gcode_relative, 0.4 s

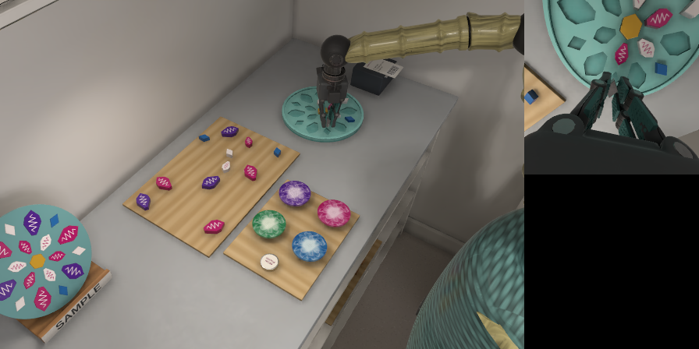R 726 -421 868, -1 1 -100, -71 -70 0, 14. Base. Camera 142 542 1823, 45 -51 -74, -75 -66 0

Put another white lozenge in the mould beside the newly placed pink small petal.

G91 G1 X-1.2 Y-3.0 Z-13.8 A0.0 B0.0 C0.2 S0.0
